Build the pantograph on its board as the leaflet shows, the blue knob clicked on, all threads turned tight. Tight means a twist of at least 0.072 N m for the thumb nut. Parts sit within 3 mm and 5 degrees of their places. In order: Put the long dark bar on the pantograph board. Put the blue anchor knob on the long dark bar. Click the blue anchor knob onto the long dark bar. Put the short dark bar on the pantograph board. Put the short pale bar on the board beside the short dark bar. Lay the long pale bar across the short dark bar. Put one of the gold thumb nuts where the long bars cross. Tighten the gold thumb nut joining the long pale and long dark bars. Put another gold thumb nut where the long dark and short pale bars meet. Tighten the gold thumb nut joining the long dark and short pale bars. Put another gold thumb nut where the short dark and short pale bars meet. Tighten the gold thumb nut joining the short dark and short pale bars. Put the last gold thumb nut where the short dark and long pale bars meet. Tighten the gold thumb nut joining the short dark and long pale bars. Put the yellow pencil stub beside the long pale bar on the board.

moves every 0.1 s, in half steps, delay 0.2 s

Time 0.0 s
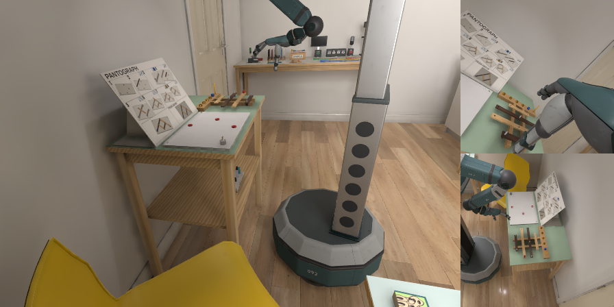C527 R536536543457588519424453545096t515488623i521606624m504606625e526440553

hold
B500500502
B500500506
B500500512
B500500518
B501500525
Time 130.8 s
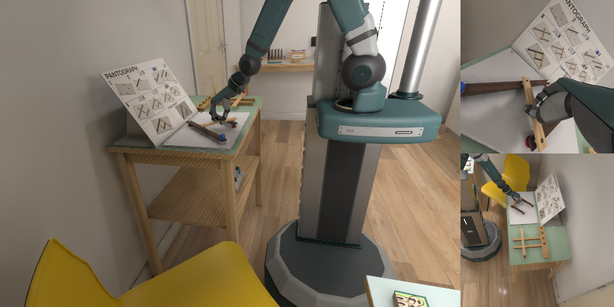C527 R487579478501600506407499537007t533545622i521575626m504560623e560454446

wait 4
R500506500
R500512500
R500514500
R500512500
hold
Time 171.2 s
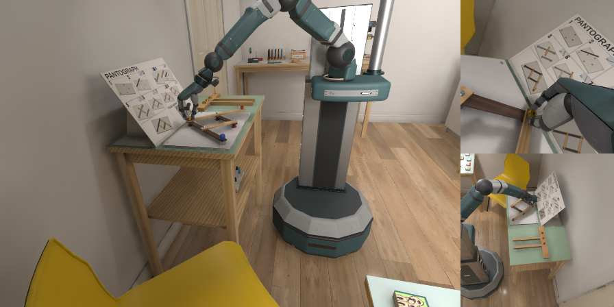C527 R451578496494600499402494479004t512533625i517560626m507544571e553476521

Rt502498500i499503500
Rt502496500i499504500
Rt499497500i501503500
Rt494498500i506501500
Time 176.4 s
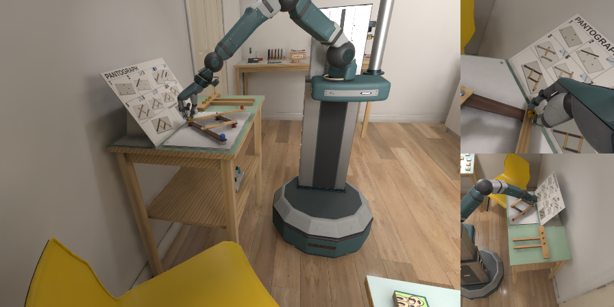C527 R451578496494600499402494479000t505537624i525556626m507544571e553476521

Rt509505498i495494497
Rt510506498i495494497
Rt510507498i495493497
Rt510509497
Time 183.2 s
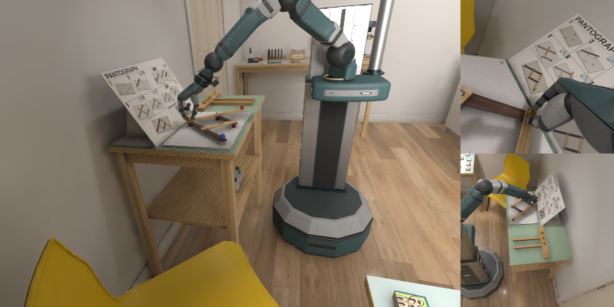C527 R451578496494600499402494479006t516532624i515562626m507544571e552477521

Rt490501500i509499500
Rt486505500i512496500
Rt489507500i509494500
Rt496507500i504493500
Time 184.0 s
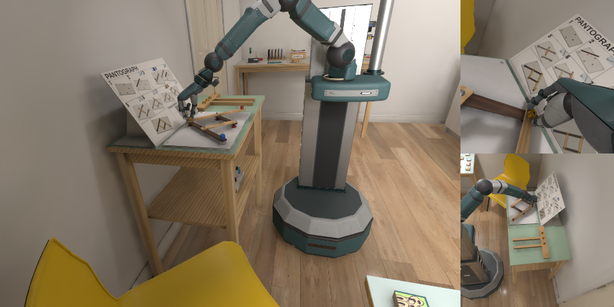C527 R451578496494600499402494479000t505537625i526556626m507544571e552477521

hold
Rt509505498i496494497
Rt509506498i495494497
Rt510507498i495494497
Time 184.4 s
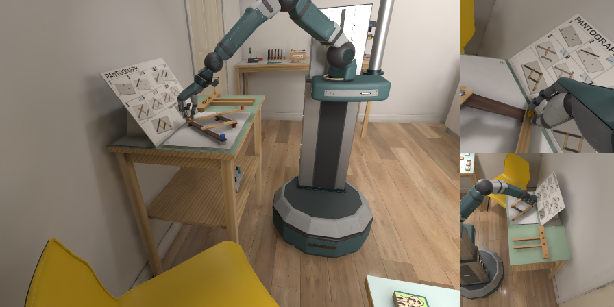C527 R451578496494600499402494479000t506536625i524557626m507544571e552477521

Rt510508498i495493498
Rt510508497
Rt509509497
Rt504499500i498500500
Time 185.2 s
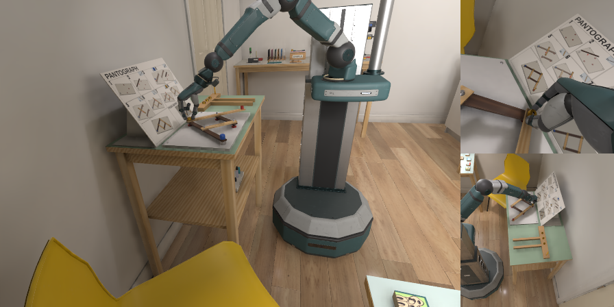C527 R451578496494600499402494479008t517530625i515563627m507544571e552477521

Rt487503500i511497500
Rt487506500i512494500
Rt492507500i506493500
Rt500508500i500492499
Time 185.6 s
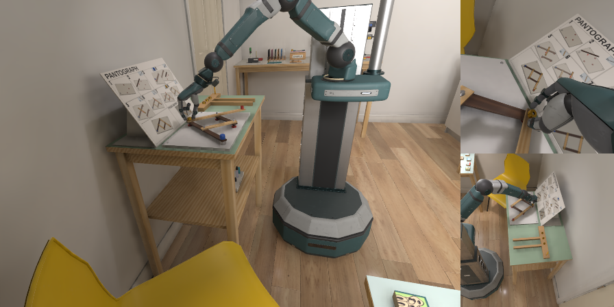C527 R451578496494600499402494479006t506531625i526561626m507544571e552477521

Rt506510499i495490498
Rt508509498i495490497
Rt508505499i496494498
Rt508505499i496494498
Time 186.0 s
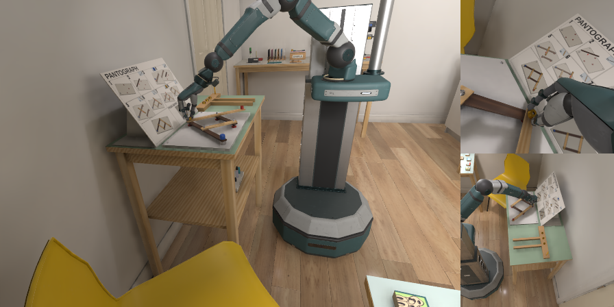C527 R451578496494600499402494479000t504538625i526555626m507544571e552477521

Rt509505499
Rt509506498i495494497
Rt510506498i495494497
Rt510507498i495493497
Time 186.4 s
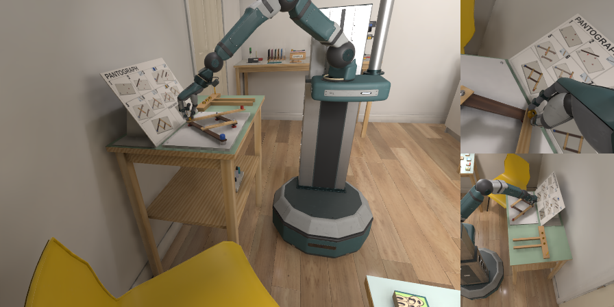C527 R451578496494600499402494479000t506536625i523557627m507544571e552477521

Rt510508497i496492497
Rt510509497
hold
Rt504498500i499502500
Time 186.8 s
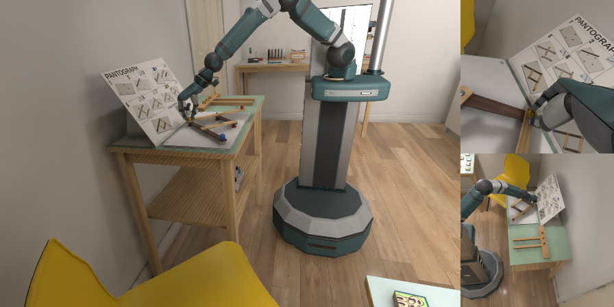C527 R451578496494600499402494479004t512533624i516560626m507544571e552477521

Rt502495500i499505500
Rt500496500i500504500
Rt495498500i505502500
Rt489501500i510498500
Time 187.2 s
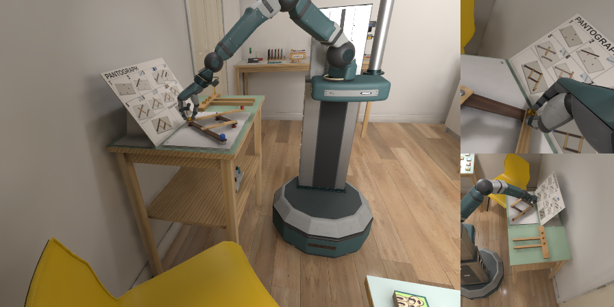C527 R451578496494600499402494479009t516529624i515564626m507544571e552477521

Rt486505500i512495500
Rt490506500i509494499
Rt498508500i503493499
Rt505510499i497491498
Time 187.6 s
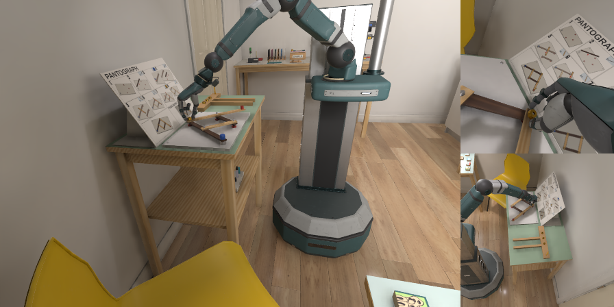C527 R451578496494600499402494479004t503533625i527560626m507544571e552477521

Rt508510499i494490498
Rt508506499i495493498
Rt508505499i496494498
hold
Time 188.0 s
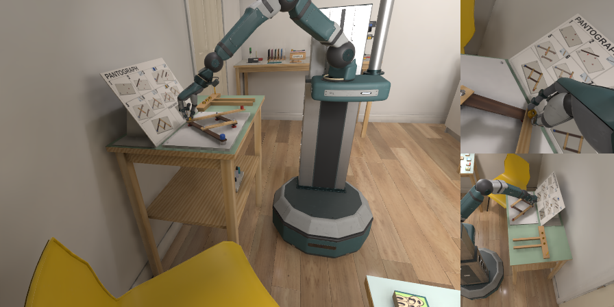C527 R451578496494600499402494479000t505537625i525556626m507544571e552477521

Rt509506498i496494497
Rt510506498i496494497
Rt510507498i495494497
Rt510508497i495493497
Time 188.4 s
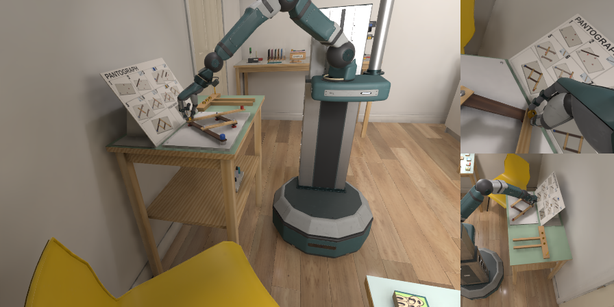C527 R451578496494600499402494479001t507535624i522558626m507544571e552477521

Rt510509497
hold
Rt504499500i499501500
Rt503496500i499503500
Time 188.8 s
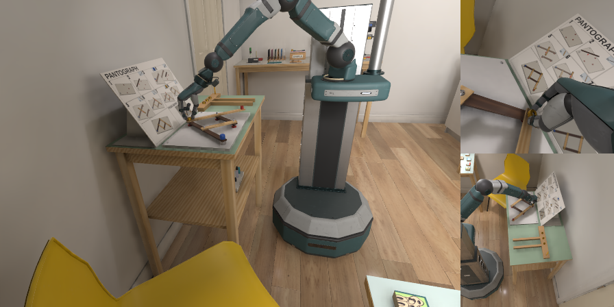C527 R451578496494600499402494479004t513533624i515560626m507544571e552477521

Rt502495500i499504500
Rt498497500i503502500
Rt491500500i508500500
Rt487504500i512496500
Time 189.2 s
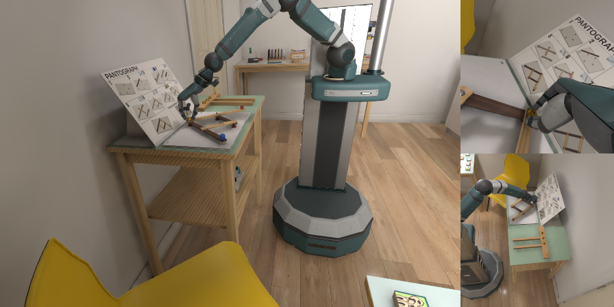C527 R451578496494600499402494479010t516529624i515564626m507544571e552477521

Rt488506500i511494500
Rt494507500i505493500
Rt502509499i499491498
Rt507510499i495490497
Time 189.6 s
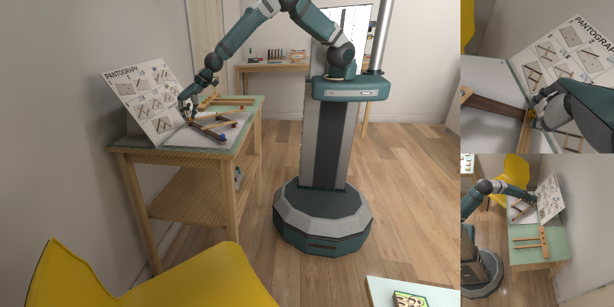C527 R451578496494600499402494479003t502534625i528559626m507544571e552477521

Rt509507500i495493498
R500500500
Rt508505499i496494498
Rt508505498i496494497
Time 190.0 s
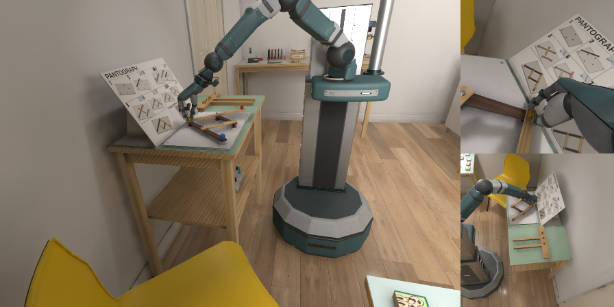C527 R451578496494600499402494479000t505537625i525557626m507544571e552477521

Rt509506498i495494497
Rt510507497
Ri496492497
Rt509508497i496491497
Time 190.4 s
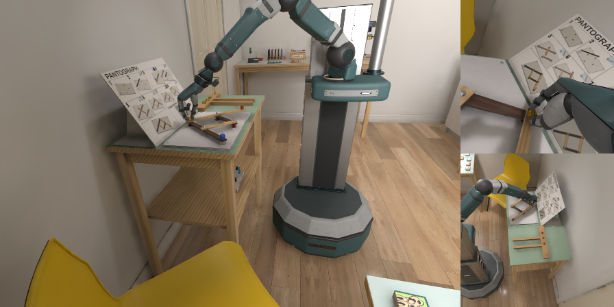C527 R451578496494600499402494479002t510534625i520560626m507544571e552477521

hold
Rt504499500i498500500
Rt502497500i499502500
Rt502495500i500504500
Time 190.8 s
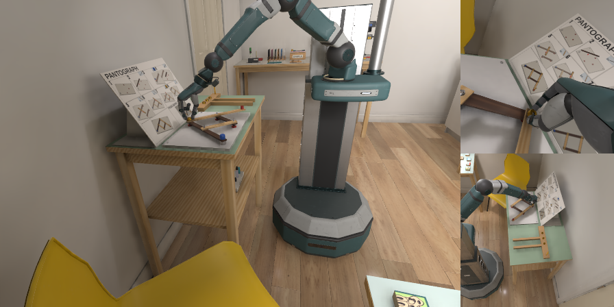C527 R451578496494600499402494479004t515533624i515561626m507544571e552477521

Rt499496500i501503500
Rt494498500i506501500
Rt488502500i510498500
Rt487505500i512495500
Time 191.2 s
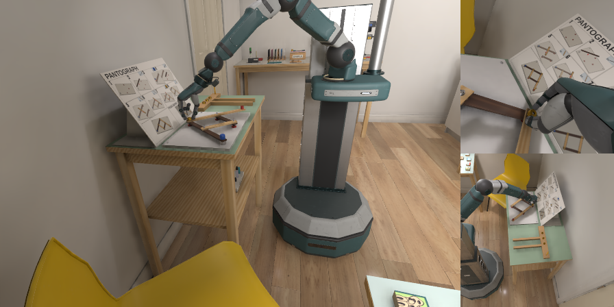C527 R451578496494600499402494479009t515529624i517564626m507544571e552477521

Rt491506500i508494499
Rt499508500i502492499
Rt505510499i496490498
Rt508510499i495490498
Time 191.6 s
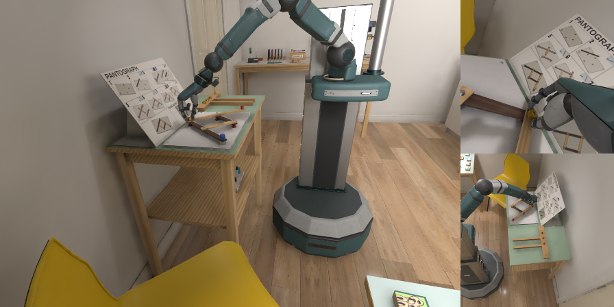C527 R451578496494600499402494479001t503535625i528558626m507544571e552477521

Rt508505499i496494498
Ri496495498
Rt508505499
Rt508505498i495494497
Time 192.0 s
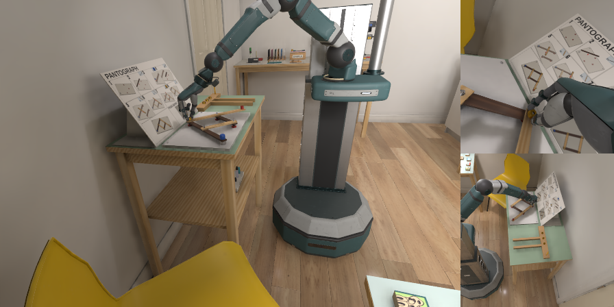C527 R451578496494600499402494479000t506537624i525556626m507544571e552477521

Rt509506498i495494497
Rt510507498i495493497
Ri496493497
Rt509509497
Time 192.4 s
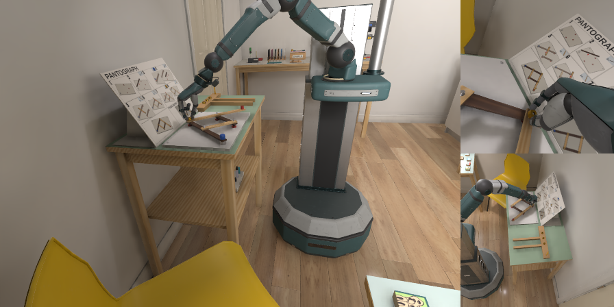C527 R451578496494600499402494479002t510534625i519559626m507544571e552477521

Rt508509497
Rt505498500i499501500
Rt504495500i499504500
Rt502495500i499504500
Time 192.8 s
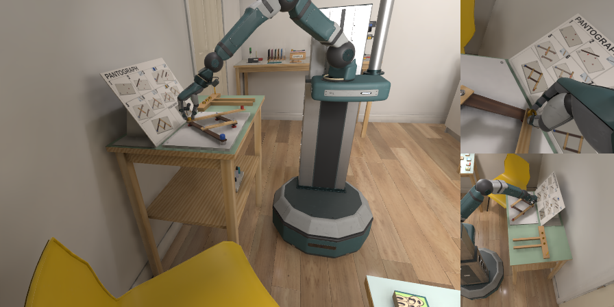C527 R451578496494600499402494479004t514533624i516561626m507544571e552477521

Rt496497500i503503500
Rt490500500i509499500
Rt487504500i512496500
Rt489506500i510493500
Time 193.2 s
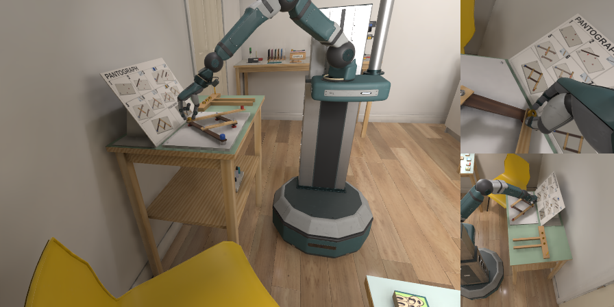C527 R451578496494600499402494479009t510530625i521564626m507544571e552477521

Rt496507500i504493499
Rt503509499i498491498
Rt507510499i494490498
Rt508506499i495493498
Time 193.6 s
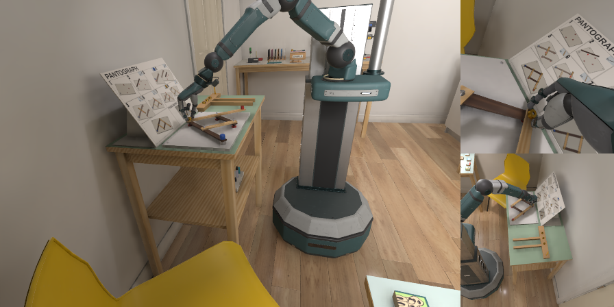C527 R451578496494600499402494479000t504537624i527555625m507544571e552477521

Ri496494498
Rt508505499
Rt509506499i497495498
Rt510506498i496494497
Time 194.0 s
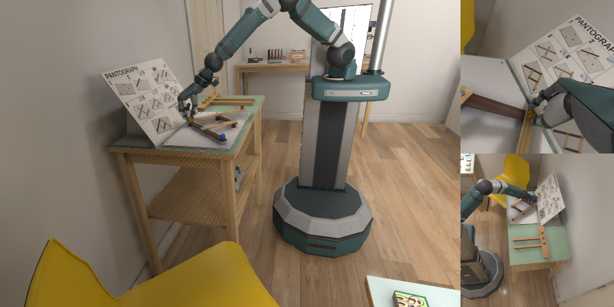C527 R451578496494600499402494479000t506536624i524556626m507544571e552477521

Ri495494497
Rt510507497i495493497
Rt510508497i496492497
hold
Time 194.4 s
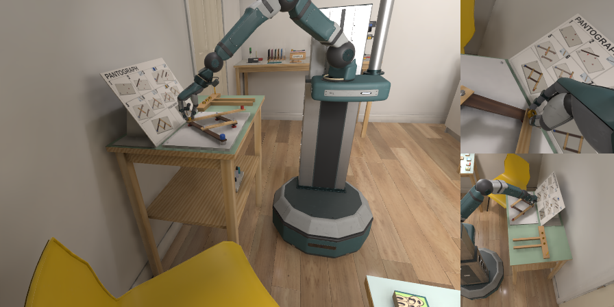C527 R451578496494600499402494479003t510534624i519559626m507544571e552477521

Rt505500500i498501500
Rt504497500i499503500
Rt502496500i499504500
Rt499496500i502503500
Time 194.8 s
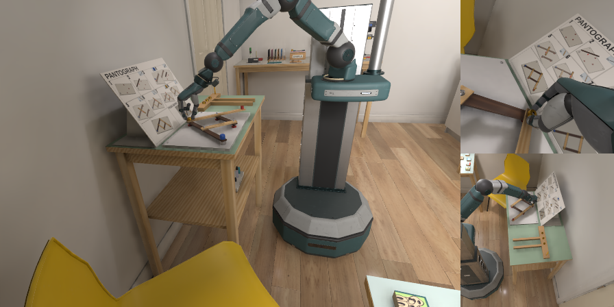C527 R451578496494600499402494479006t515532624i515562626m507544571e552477521

Rt492499500i507501500
Rt487502500i511497500
Rt487505500i512494500
Rt492507500i506493499
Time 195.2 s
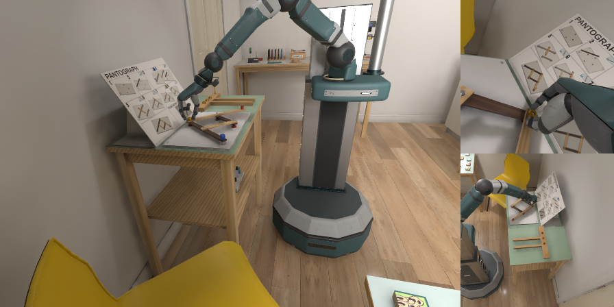C527 R451578496494600499402494479009t510530624i522563626m507544571e552477521

Rt501509500i500492499
Rt506510499i495490498
Rt508509499i495491498
Rt508505499i496494498
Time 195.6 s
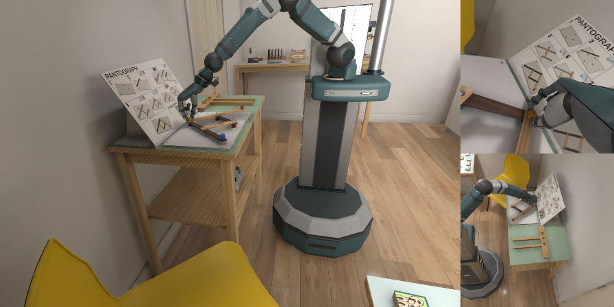C527 R451578496494600499402494479000t504537625i527556626m507544571e552477521

Rt508505499
Rt509505499i496494498
Rt509505498i495494497
Rt510506498i495494497
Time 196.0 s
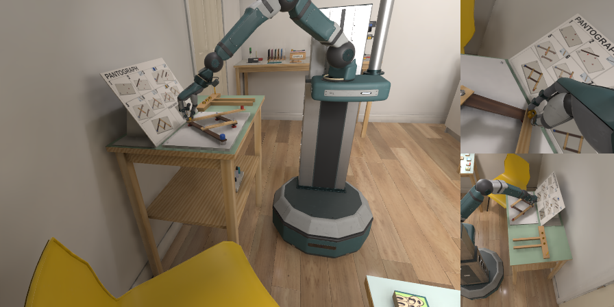C527 R451578496494600499402494479000t506536624i524556626m507544571e552477521

Rt510507498i495493497
Rt510508498i496492497
Rt510509497
hold
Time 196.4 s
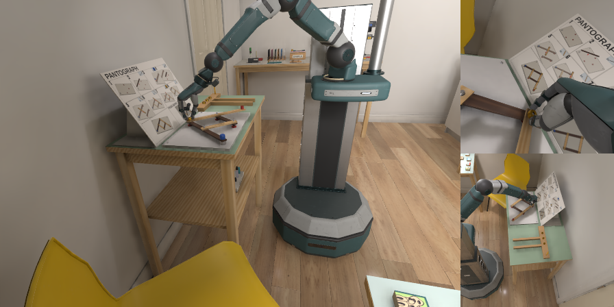C527 R451578496494600499402494479003t510533625i518559626m507544571e552477521

Rt505498500i499502500
Rt504495500i500504500
Rt501496500
Rt496498500i505502500
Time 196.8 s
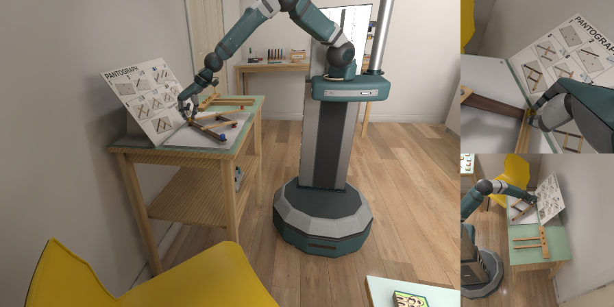C527 R451578496494600499402494479007t515531625i515562626m507544571e552477521

R500502500t489501500i509499500
Rt487505500i512495500
Rt490506500i509494499
Rt497507500i503492499
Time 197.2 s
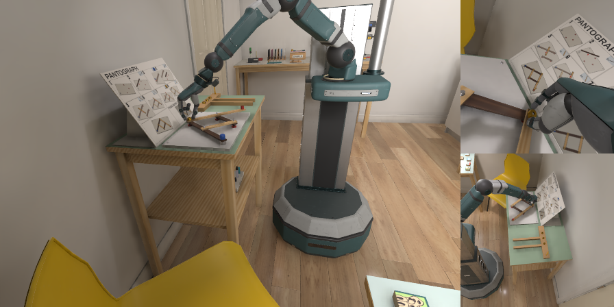C527 R451578496494600499402494479007t507531625i524562626m507544571e552477521

Rt504509499i497491498
Rt507510499i494490498
Rt508506499i495493498
Rt508505499i496494498
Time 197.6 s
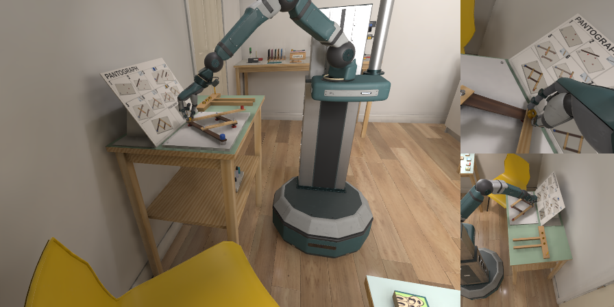C527 R451578496494600499402494479000t504537624i526555626m507544571e552477521

Rt509505499i497494498
Ri497494497
Rt510506498i496494497
Rt510507498i495493497
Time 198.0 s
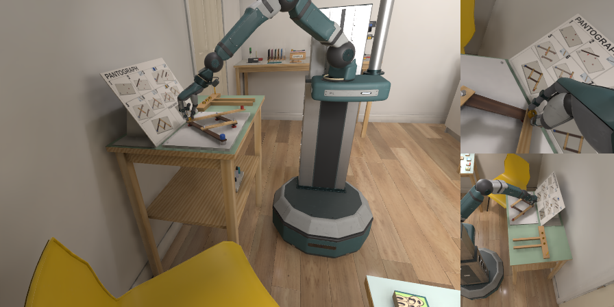C527 R451578496494600499402494479000t507535625i523557626m507544571e552477521

Rt510508497i495493497
Rt509508497
Rt508509497
Rt504498500i498500500
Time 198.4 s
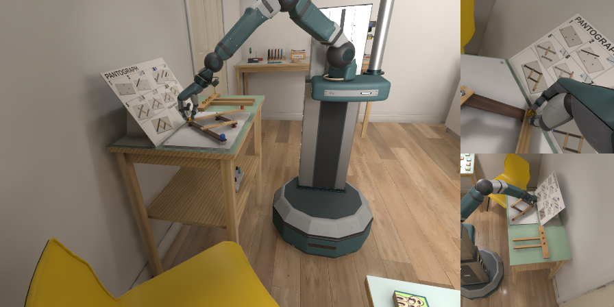C527 R451578496494600499402494479003t512534624i517560626m507544571e552477521

Rt503495500i499504500
Ri499504500
Rt498496500i503503499
Rt491499501i508500500
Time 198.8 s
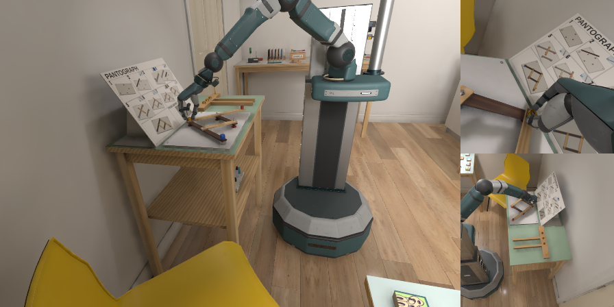C527 R451578496494600499402494479008t516531624i515564626m507544571e552477521

Rt487503501i512496500
Rt487505500i511494500
Rt493506499i505493499
Rt501508499i499491499
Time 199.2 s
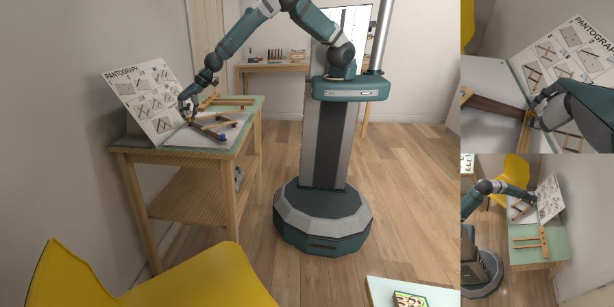C527 R451578496494600499402494479005t506533625i527561626m507544571e552477521

Rt507510499i495490498
Rt509507500i495493499
Ri496494498
Rt508504499i496494498
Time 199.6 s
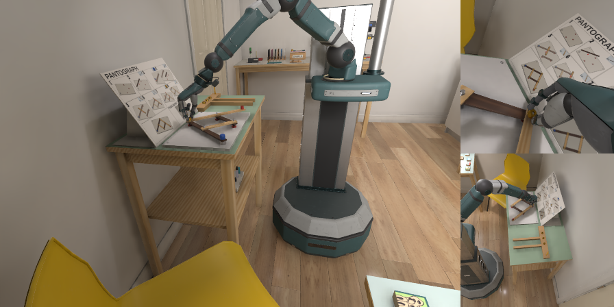C527 R451578496494600499402494479000t505538624i526555626m507544571e552477521

Ri496494497
Rt509505498i495494497
Rt510506498i495494497
Rt510507498i495493497
